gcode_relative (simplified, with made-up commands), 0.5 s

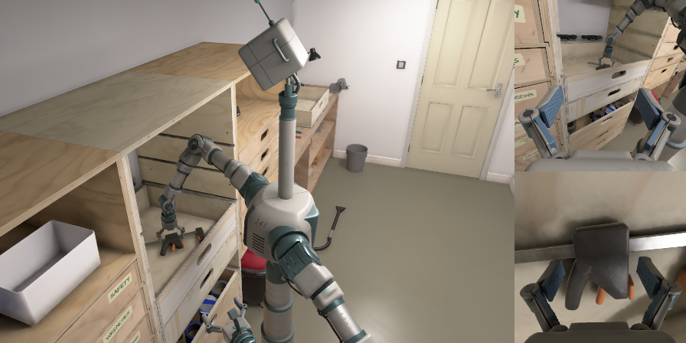R 363 -525 18, 0 -1 -100, -100 -1 0, 96. L 268 198 285, 24 -97 -3, -97 -24 9, 96. Base. Camera 398 1027 1216, -26 -84 -48, -95 30 -1

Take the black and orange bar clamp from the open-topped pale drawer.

T1 G91 G1 X-0.2 Y-17.8 Z18.1 A0.1 B0.0 C2.9 S96.0
T2 G91 G1 X0.0 Y-0.4 Z0.1
